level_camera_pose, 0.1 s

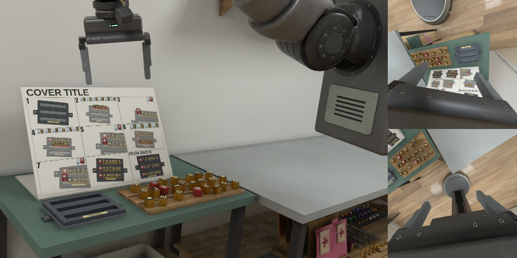R 341 -21 1028, 0 100 0, 93 0 37, 110. L -150 87 860, 12 97 20, -96 17 -22, 110. Camera 430, 2 21 98, 100 -10 0
R585495507500600500593500537110 L463522465512597520404517478110

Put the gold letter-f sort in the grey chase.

L463535464518595525402521493110
